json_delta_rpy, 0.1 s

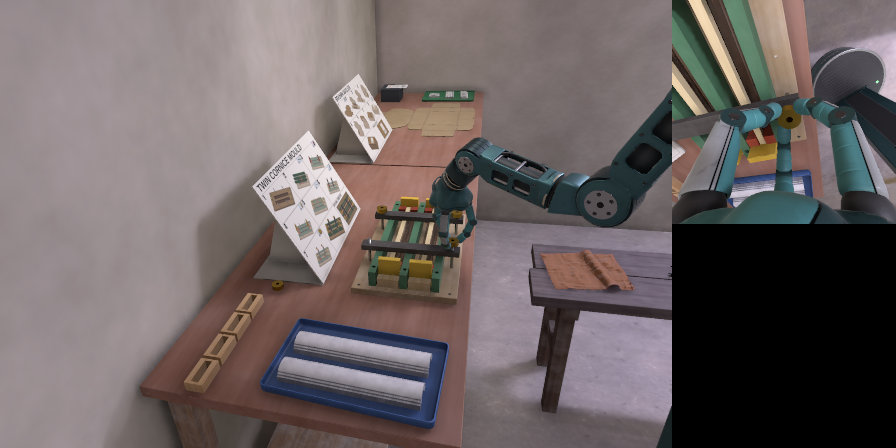R 468 265 100, 2 -3 -100, -92 -40 0, 22, tips 0 -12 152, 19 11 153, -21 12 153. Base. Camera -500 626 701, 88 -8 -47, -13 -99 -8

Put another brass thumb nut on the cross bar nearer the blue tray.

{"arm": {"grip": 0.05}}
